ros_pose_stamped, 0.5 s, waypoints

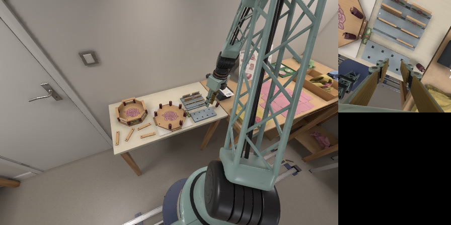R 554 -342 114, 0 2 -100, 29 -96 -2, 40. Camera 51 183 807, 59 -23 -78, -36 -93 0
pose: {position: {x: 0.5540, y: -0.3424, z: 0.1138}, orientation: {x: -0.989, y: -0.146, z: -0.001, w: 0.010}}
gripper: {position: 0.0403}

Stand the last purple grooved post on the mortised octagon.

pose: {position: {x: 0.5695, y: -0.4538, z: 0.0993}, orientation: {x: -1.000, y: 0.022, z: -0.001, w: 0.000}}
gripper: {position: 0.0393}
